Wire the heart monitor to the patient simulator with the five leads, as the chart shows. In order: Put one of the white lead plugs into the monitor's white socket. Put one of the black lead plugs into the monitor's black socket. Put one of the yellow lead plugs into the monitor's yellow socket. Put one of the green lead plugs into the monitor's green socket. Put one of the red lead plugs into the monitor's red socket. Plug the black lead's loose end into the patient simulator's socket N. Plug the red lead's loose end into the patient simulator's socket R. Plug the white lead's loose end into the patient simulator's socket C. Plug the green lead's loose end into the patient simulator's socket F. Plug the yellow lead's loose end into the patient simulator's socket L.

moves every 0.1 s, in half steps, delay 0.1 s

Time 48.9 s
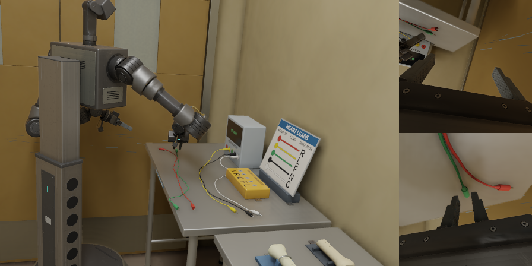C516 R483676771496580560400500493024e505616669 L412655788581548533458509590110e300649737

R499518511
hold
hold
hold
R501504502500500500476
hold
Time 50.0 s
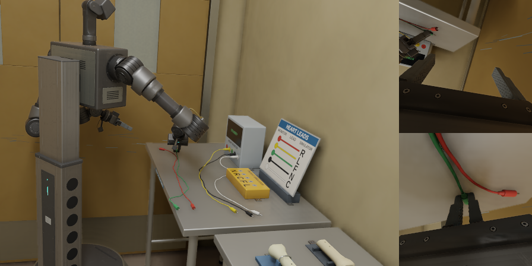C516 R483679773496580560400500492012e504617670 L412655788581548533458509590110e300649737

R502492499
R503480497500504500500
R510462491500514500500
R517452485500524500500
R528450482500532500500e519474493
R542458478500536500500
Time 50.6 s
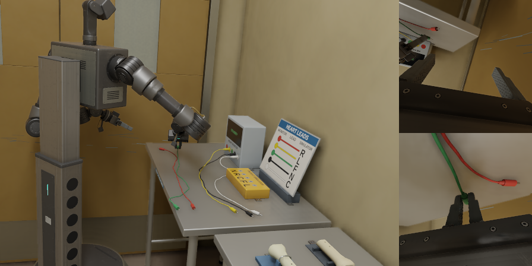C516 R485672771502580560400500503012e506615669 L412655788581548533458509590110e300649737

R551474476500536500500
R560488476500536500500
R562498475500536500500
R562502475500536500500
R562502477500538500500
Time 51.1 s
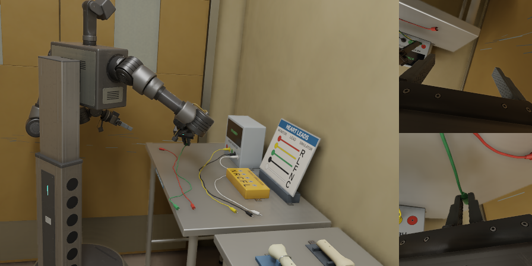C516 R499666765521580556407500536012e509610665 L412655788581548533458509590110e300650737

R562504477499536498500
R564504477499536498500
R562502475500536500500
R562502475500538500500
R560502478500536500500e506494513
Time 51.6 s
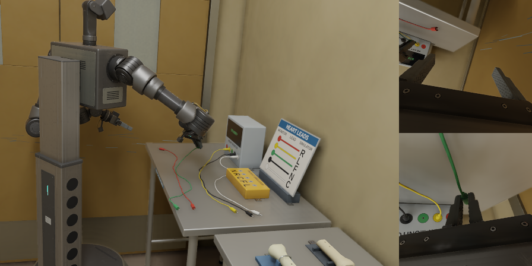C516 R516667758540580546424500565012e509609664 L412655788581548533458509590110e300650737

R562502477500536500500e504494515
R562502477500536500500e501498518
R563502479499538498500e502502522
R563502481499536498500
R562500485498536501500
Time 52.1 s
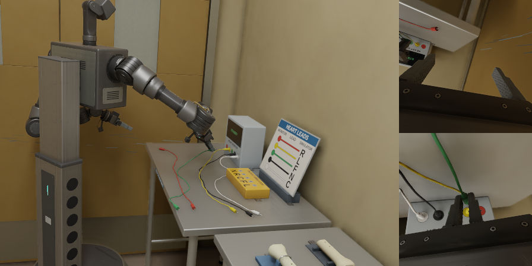C516 R533668752553580530451500587012e510608668 L412655788581548533458509590110e300650737

R556502491498534501500
R539500498500524500500
R519500501500514500500
R508498498
R502498499
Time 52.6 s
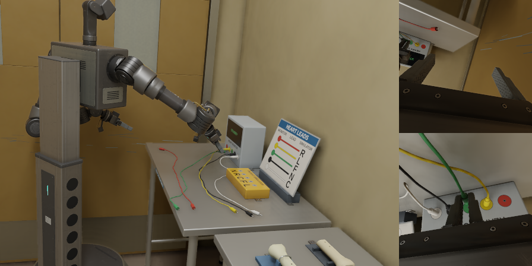C516 R546668750558580515475500597012e510609675 L412655788581548533458509590110e300650737

hold
hold
R507502504
R518502505502500499500
R522500506
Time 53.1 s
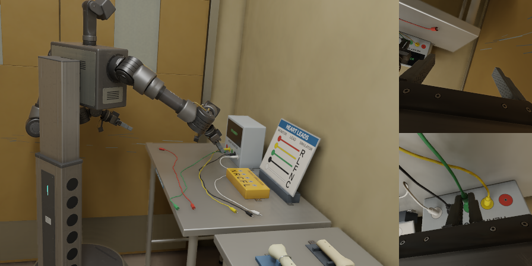C516 R547668750558580514476500597012e510609676 L412655788581548533458509590110e300650737

R522500506
R522500504
R522498504
R520498505499500498500
R522500506501500496500
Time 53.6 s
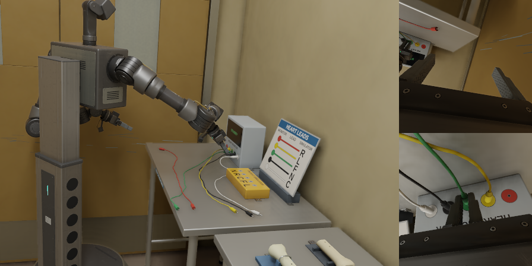C516 R553668751558580515475500597012e511607676 L412655788581548533458509590110e300650737

R527500507
R531498508503500495500
R540500510502502493500
R542498511504502491500
R536498509504502493500
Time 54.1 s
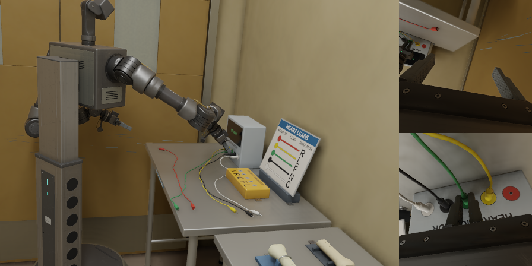C516 R555668752559579515475501597012e511607677 L411654787582547533458509591110e300650737

R526498505503502495500
R513498503501502498500
R500500500502502499500
R498500501
R498500501
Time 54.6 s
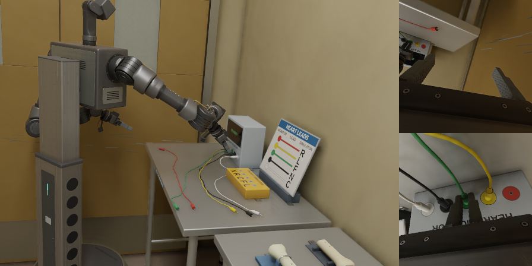C516 R555668752558580514476500597012e511607677 L412655788581548533458509590110e300650737

hold
hold
R498500501500500500512
hold
hold
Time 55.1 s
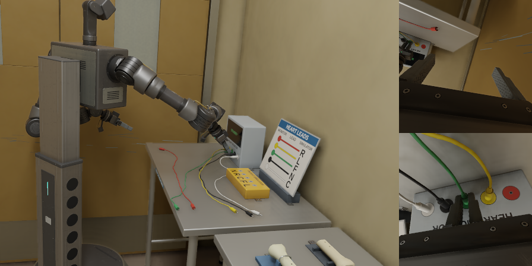C516 R555668752559580515476500597012e511607677 L412655788581548533458509590110e300650737

hold
R498498499
R491492498500498500500
R482486496500496500500
R467478494500486500500e505488482
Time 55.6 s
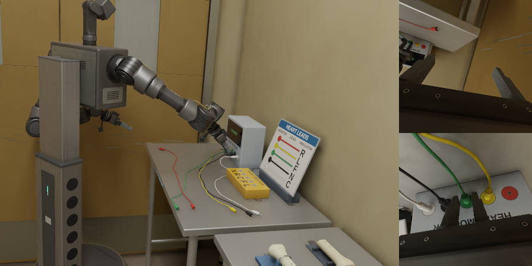C516 R554667752558580515475500597024e511607676 L412655788581548533458509590110e300650737

R453472494500476500500
R445474496500468500500
R442480499500464500500
R445488504500462500500
R453496511500462500500
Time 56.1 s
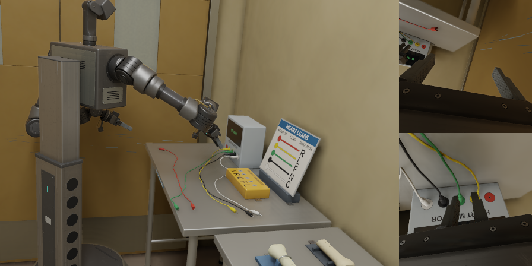C516 R540661751553579530451500587024e512604668 L412655788581548533458509591110e300650737

R456502512498462501500
R456500512500462500500
R456500512500460500500
R456500512500460500500
R456502512501462502500
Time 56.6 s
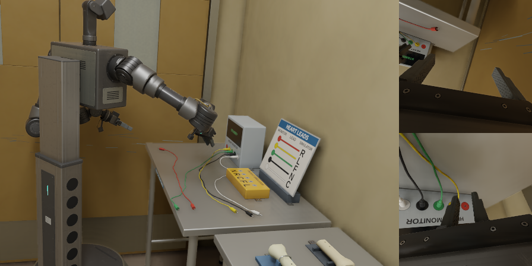C516 R527661754537580548420501560024e511602658 L412655788581548533458509590110e300650737

R456502512501464502500
R458500513500464500500
R456500514500462500500
R456502512500462500500
R456502512500462500500
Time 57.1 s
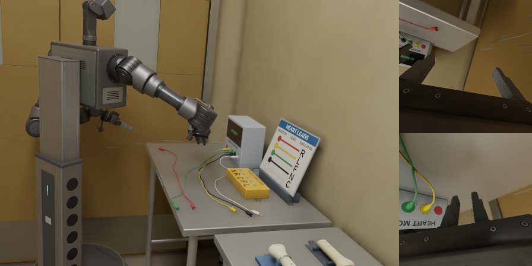C516 R516661758520580557405501532024e511602656 L412655788581548533458509590110e300650737

R456502512500462500500
R458500511501462502500
R456500512501462502500
R456500512500462500500
R456500512500462500500
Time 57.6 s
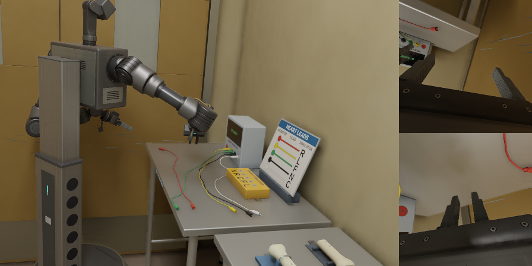C516 R503662761496580560400500493024e512602658 L412655788581548533458509590110e300650737

R458500513500464500500e506496523
R456502512500462500500
R456500512500462500500
R456500512500462500500
R456502512500462500500
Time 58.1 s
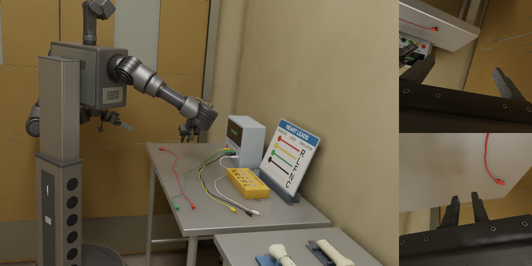C516 R492662764478580556408501462024e513602663 L412655788581548533458509590110e300649737

R456502512498462501500
R456500512498462501500
R458500513500462500500
R456502514500462500500
R458506511500464500500
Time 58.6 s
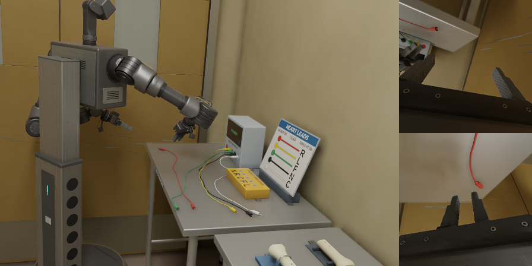C516 R480662768459580544427501432024e513603675 L412655788581548533458509590110e300649737

R461510510500464500500
R467516509500464500500
R475520507500466500500
R485518504500474500500
R494512502499486498500
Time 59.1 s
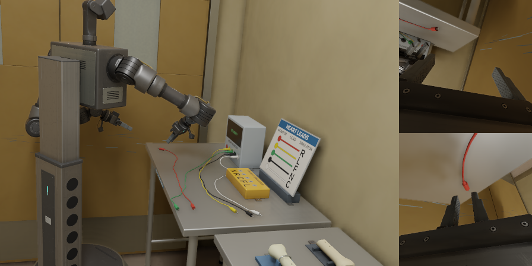C516 R471666770447580529453501412024e512604689 L412655788581548533458509590110e300649737

R498506499499494498500
R499502498
hold
hold
R495508503
